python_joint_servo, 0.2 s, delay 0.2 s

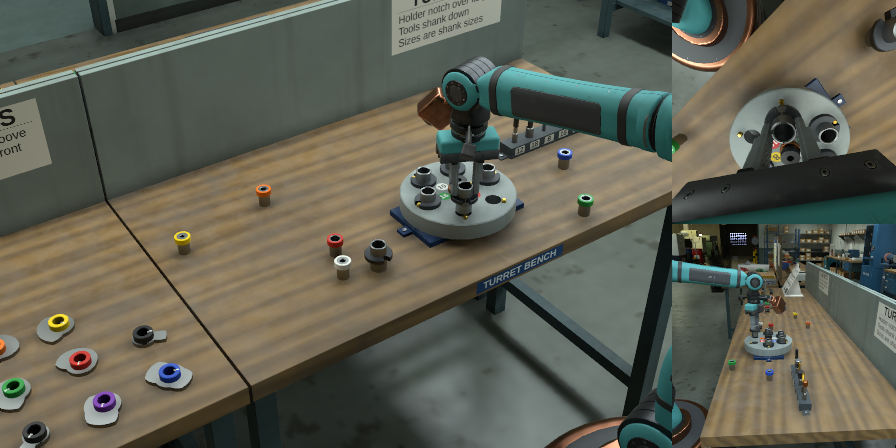R joints -17 -11 109 0 81 39, 527 144 111, 1 0 -100, 38 93 0, 31. Base. Camera -675 1038 1102, 72 -37 -59, -47 -88 -3
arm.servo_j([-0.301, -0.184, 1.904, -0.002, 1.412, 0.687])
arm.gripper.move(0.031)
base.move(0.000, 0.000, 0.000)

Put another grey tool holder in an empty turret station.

arm.servo_j([-0.300, -0.179, 1.937, -0.002, 1.375, 0.685])
arm.gripper.move(0.000)
